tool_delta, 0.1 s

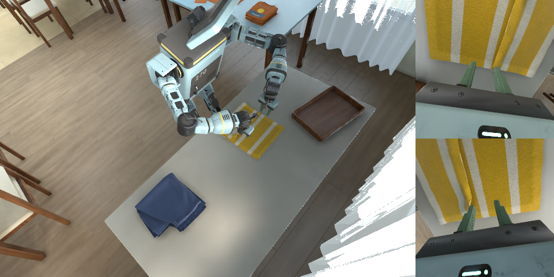R 77 1320 848, 5 98 18, 74 9 -66, 42. L 217 1320 1002, -14 99 -2, -74 -9 67, 39. Base. Camera 1404, -9 84 53, 99 11 0

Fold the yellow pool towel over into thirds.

R495523488497496499497 L501477490502497500499 B500500500
